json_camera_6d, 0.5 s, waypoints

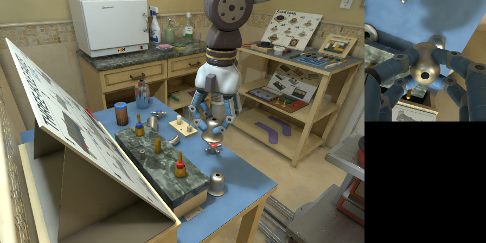R 74 7 541, -2 85 53, 86 28 -42, 14, tips 19 -15 145, 18 16 146, -18 14 145, -18 -15 146. Base. Camera 467, 3 -85 -52
{"arm": {"position": [0.074, 0.007, 0.541], "rotation": [0.504, -0.449, 0.738, 0.864, 0.279, -0.420], "gripper": 0.014, "thumb": [0.019, -0.015, 0.145], "index": [0.018, 0.016, 0.146], "middle": [-0.018, 0.014, 0.145], "ring": [-0.018, -0.015, 0.146]}, "base": [0.000, 0.000, 0.000]}

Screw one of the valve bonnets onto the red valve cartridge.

{"arm": {"position": [-0.005, 0.040, 0.469], "rotation": [0.066, -0.528, 0.847, 0.998, 0.046, -0.049], "gripper": 0.000, "thumb": [0.018, 0.005, 0.136], "index": [0.018, -0.015, 0.130], "middle": [-0.018, -0.014, 0.131], "ring": [-0.018, 0.015, 0.129]}, "base": [0.000, 0.000, 0.000]}
